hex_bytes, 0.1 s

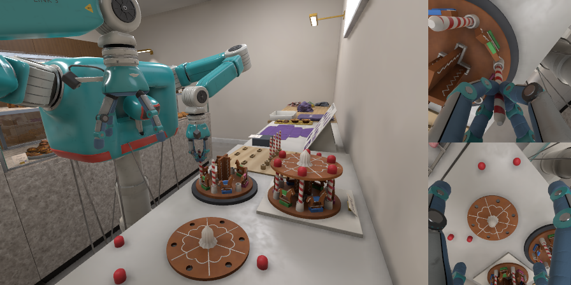R -168 88 412, 0 100 0, 46 0 89, 126, tips 0 -73 123, 72 0 123, 0 72 123, -72 0 123. L -64 251 709, 0 100 0, -66 0 -75, 4, tips 0 8 123, 9 0 123, 0 -9 124, -9 0 123. Base. Camera 1224, -1 27 96, 100 5 0

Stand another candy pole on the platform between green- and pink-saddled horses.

800800800800800800000800800800800800800800800800800800800800800800800800800FFF800800800800800800800800800800800800800800800
